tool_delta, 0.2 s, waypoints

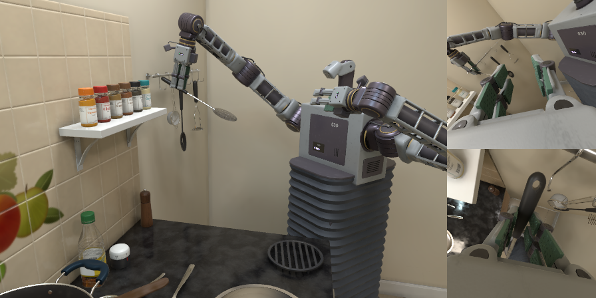R -178 102 1394, -24 97 8, 26 -1 97, 23. L 322 138 1114, -33 12 94, 88 40 26, 46. Camera 643, 0 26 97, 100 0 0

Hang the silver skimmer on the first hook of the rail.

R500503501501499500477 L500500500
